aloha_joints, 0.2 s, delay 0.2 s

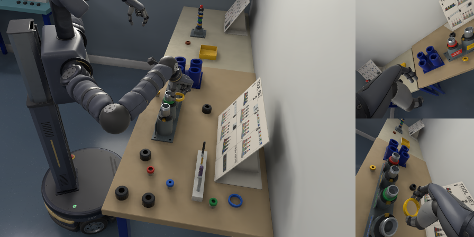R joints 120 74 -106 119 96 -62 12, 477 -266 199, -1 -1 -100, 83 56 -1, 46, tips 15 14 124, 24 75 125, 6 75 125, -10 43 56, -22 42 51. L joints -27 103 62 123 101 -79 31, 419 300 303, 0 0 -100, -96 26 0, 46, tips 15 -16 124, 24 -77 125, 6 -78 125, -10 -40 66, -21 -39 59. Torso joints 601. Base. Camera 108 -1230 937, 28 71 -65, 95 -31 6
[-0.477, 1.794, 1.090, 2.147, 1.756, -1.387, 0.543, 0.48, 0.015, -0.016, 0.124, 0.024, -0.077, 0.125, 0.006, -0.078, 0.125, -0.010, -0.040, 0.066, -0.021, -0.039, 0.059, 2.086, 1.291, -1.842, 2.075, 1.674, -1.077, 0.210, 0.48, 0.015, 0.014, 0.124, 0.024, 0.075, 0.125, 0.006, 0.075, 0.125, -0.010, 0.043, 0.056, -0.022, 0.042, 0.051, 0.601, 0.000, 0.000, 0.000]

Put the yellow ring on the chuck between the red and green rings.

[-0.477, 1.793, 1.090, 2.148, 1.757, -1.387, 0.542, 0.49, 0.015, -0.016, 0.124, 0.024, -0.077, 0.125, 0.006, -0.078, 0.125, -0.010, -0.040, 0.066, -0.021, -0.039, 0.059, 2.100, 1.019, -1.821, 2.077, 1.586, -1.056, 0.549, 0.32, 0.018, 0.039, 0.119, 0.023, 0.062, 0.122, 0.006, 0.063, 0.121, -0.010, 0.043, 0.056, -0.022, 0.042, 0.051, 0.601, 0.000, 0.000, 0.000]
